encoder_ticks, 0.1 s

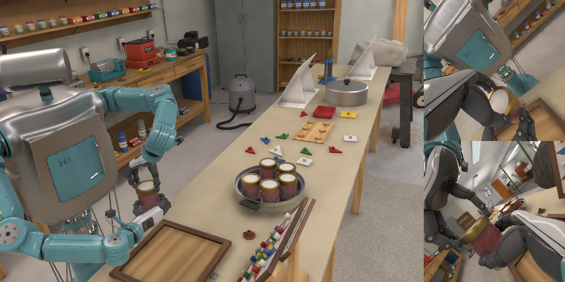R joints 56 18 -59 62 138 -66 -8, 458 35 168, -75 66 -8, 66 75 1, 62, tips 15 8 125, 24 85 125, 6 85 124. L joints 106 7 -101 61 135 -102 -116, 452 38 226, 0 -1 -100, 99 15 0, 65, tips 16 -5 125, 24 -86 126, 6 -85 125. Torso joints 300. Base. Camera 1198 -561 818, -55 71 -44, 81 58 -8
2689,2258,1378,2756,3617,1294,1955,62,15,8,125,24,85,125,6,85,124,3251,2123,904,2743,3583,885,729,65,16,-5,125,24,-86,126,6,-85,125,300,0,0,2048

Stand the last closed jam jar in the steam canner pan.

2695,2250,1375,2741,3617,1281,1952,48,17,43,118,23,68,123,6,69,121,3252,2119,904,2738,3583,876,720,51,10,-41,119,23,-68,125,6,-69,122,300,-8,-20,2097
